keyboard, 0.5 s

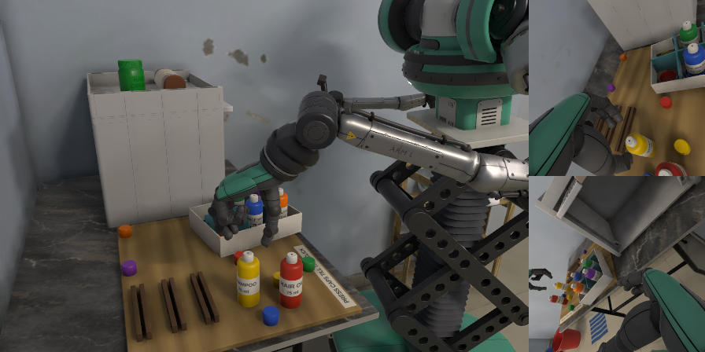R 141 312 1054, 12 20 -97, -93 37 -4, 96, tips 15 -12 123, 21 106 124, 4 106 125, -13 107 122, -28 104 102. L -22 310 544, 0 100 1, 90 0 -43, 45, tips 15 -17 124, 24 -77 125, 6 -77 125, -10 -41 66, -21 -39 59. Base. Camera 1146, 0 37 93, 100 -1 0

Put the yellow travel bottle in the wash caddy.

L> d1 f23 s1 x1
